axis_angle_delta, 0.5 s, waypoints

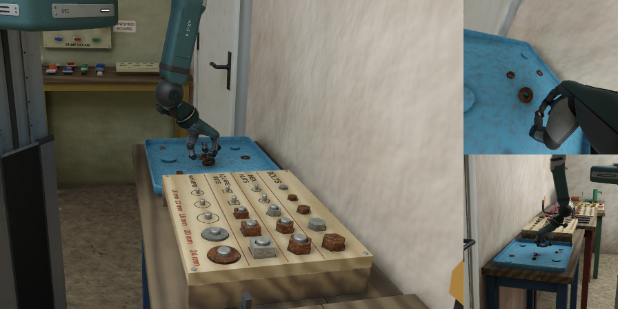R 311 331 35, 0 0 -100, 63 77 0, 5, tips 18 32 106, 18 60 108, 7 44 65. Base. Camera 817 -826 486, -32 89 -32, 93 36 5

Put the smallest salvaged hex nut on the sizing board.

position: 4.0 -4.0 1.7; rotation: 0.06 -0.02 -1.00 8.4; gripper: 0.2; thumb: 0.0 0.1 -0.1; index: 0.0 -0.4 -0.2; middle: 0.0 0.1 -0.1
base: 0.0 0.0 0.0
